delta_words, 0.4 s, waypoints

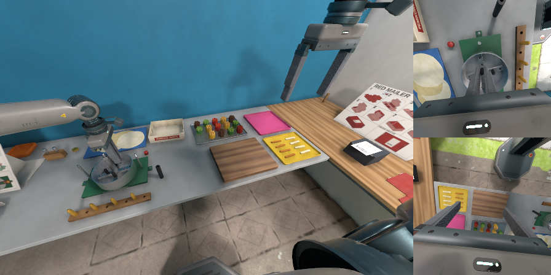R 301 181 407, 0 100 0, -96 0 -28, 128. L -401 486 399, 0 100 0, 29 0 -96, 11. Base. Camera 599, 0 67 75, 100 0 0

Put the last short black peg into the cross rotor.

R right 0 L down 38 near 1 tipaway 0 close 11 B500500500
